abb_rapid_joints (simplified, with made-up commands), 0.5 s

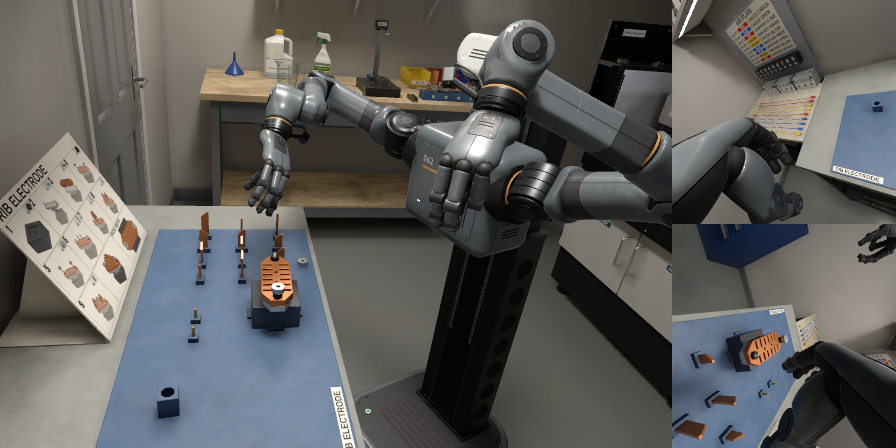R joints 76 89 -57 131 95 -47 -29, 546 -127 204, 55 -7 -84, 9 100 -2, 96, tips 17 -13 122, 29 106 123, 6 107 125, -18 107 121. L joints 134 106 -94 121 93 -98 64, 473 355 375, -1 1 -100, -88 -47 1, 35, tips 17 -21 124, 26 -72 125, 6 -72 124, -13 -40 67. Torso joints 583. Base. Camera 939 779 650, -49 -74 -45, -85 51 9
T_ROB_R: MoveAbsJ [76.3,88.7,-57.3,131.5,94.6,-46.8,-29.4], v10, fine, tool0;
T_ROB_R: g_MoveTo 96.0;
T_ROB_R: Set_thumb [16.9,-12.8,121.9];
T_ROB_R: Set_index [29.1,106.0,123.5];
T_ROB_R: Set_middle [5.6,107.1,124.6];
T_ROB_R: Set_ring [-18.0,106.9,121.0];
T_ROB_L: MoveAbsJ [133.6,105.7,-94.0,120.6,92.5,-97.8,64.2], v10, fine, tool0;
T_ROB_L: g_MoveTo 34.6;
T_ROB_L: Set_thumb [17.0,-20.9,123.5];
T_ROB_L: Set_index [25.8,-72.0,124.7];
T_ROB_L: Set_middle [5.6,-72.1,124.3];
T_ROB_L: Set_ring [-13.1,-40.5,66.6];
Set_torso [583.0];
Set_base [0.0,0.0,0.0];

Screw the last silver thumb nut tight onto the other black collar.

T_ROB_R: MoveAbsJ [82.1,84.5,-57.3,125.8,120.8,-65.4,-37.4], v150, fine, tool0;
T_ROB_R: Set_thumb [16.8,-12.7,121.9];
T_ROB_R: Set_index [29.1,105.9,123.5];
T_ROB_R: Set_middle [5.6,107.0,124.6];
T_ROB_R: Set_ring [-18.0,106.8,121.1];
T_ROB_L: MoveAbsJ [133.5,105.7,-94.0,120.5,92.5,-97.7,64.2], v10, fine, tool0;
T_ROB_L: g_MoveTo 34.8;
T_ROB_L: Set_thumb [16.6,-20.7,123.5];
T_ROB_L: Set_index [26.2,-72.0,124.8];
T_ROB_L: Set_middle [5.6,-72.4,124.3];
T_ROB_L: Set_ring [-13.3,-40.4,66.7];
